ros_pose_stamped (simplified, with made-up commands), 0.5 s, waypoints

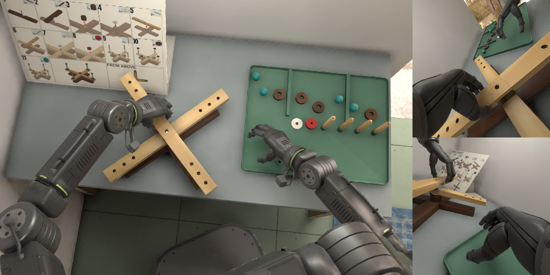R 358 -256 61, 22 44 -87, 97 -8 21, 57, tips 12 4 105, 17 73 105, 3 74 105, -11 74 102, -23 76 91. L 520 -45 103, -2 -1 -100, -20 98 -1, 30, tips 12 -17 105, 17 -60 105, 3 -60 105, -10 -60 102, -23 -54 92. Base. Camera 187 -37 1130, 23 -10 -97, -40 -92 0
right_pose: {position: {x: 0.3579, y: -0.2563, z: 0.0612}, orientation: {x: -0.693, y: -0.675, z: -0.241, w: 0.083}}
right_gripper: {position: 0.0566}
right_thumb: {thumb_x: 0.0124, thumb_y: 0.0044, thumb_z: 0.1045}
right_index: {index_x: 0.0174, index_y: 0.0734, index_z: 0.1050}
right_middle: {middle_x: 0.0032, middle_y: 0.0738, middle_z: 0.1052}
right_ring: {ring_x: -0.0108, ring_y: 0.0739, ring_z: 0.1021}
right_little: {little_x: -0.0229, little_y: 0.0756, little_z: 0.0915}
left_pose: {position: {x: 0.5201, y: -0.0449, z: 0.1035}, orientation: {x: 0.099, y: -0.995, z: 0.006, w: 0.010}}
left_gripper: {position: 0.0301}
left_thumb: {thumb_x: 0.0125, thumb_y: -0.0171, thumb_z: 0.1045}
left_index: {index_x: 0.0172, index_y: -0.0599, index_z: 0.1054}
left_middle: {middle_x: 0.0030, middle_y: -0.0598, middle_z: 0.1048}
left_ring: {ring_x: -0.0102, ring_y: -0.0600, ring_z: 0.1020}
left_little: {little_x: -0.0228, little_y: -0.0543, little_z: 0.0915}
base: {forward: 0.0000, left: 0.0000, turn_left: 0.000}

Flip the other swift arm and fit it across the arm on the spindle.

right_pose: {position: {x: 0.3577, y: -0.2562, z: 0.0613}, orientation: {x: -0.693, y: -0.675, z: -0.241, w: 0.084}}
right_gripper: {position: 0.0570}
right_thumb: {thumb_x: 0.0123, thumb_y: 0.0045, thumb_z: 0.1045}
right_index: {index_x: 0.0174, index_y: 0.0733, index_z: 0.1051}
right_middle: {middle_x: 0.0032, middle_y: 0.0742, middle_z: 0.1052}
right_ring: {ring_x: -0.0109, ring_y: 0.0739, ring_z: 0.1021}
right_little: {little_x: -0.0230, little_y: 0.0760, little_z: 0.0917}
left_pose: {position: {x: 0.5203, y: -0.0449, z: 0.0953}, orientation: {x: 0.099, y: -0.995, z: 0.005, w: 0.014}}
left_gripper: {position: 0.0154}
left_thumb: {thumb_x: 0.0141, thumb_y: -0.0472, thumb_z: 0.0944}
left_index: {index_x: 0.0169, index_y: -0.0430, index_z: 0.1005}
left_middle: {middle_x: 0.0035, middle_y: -0.0490, middle_z: 0.1010}
left_ring: {ring_x: -0.0104, ring_y: -0.0562, ring_z: 0.1008}
left_little: {little_x: -0.0227, little_y: -0.0550, little_z: 0.0915}
base: {forward: 0.0000, left: -0.0001, turn_left: 0.000}
